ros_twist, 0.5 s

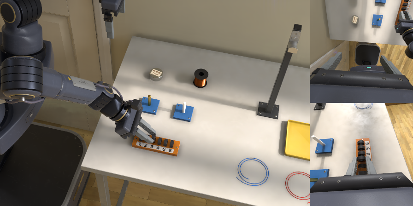R 588 -79 36, 70 1 -71, 1 -100 -1, 24. L 420 150 282, 0 0 -100, 0 -100 0, 110. Camera 781 -871 1268, -14 59 -79, 97 24 1

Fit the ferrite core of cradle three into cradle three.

right_twist: {linear: {x: -0.001, y: -0.001, z: -0.009}, angular: {x: 0.00, y: 0.00, z: 0.00}}
right_gripper: {position: 0.000}
left_twist: {linear: {x: 0.000, y: 0.000, z: 0.000}, angular: {x: 0.00, y: 0.00, z: 0.00}}
left_gripper: {position: 0.110}
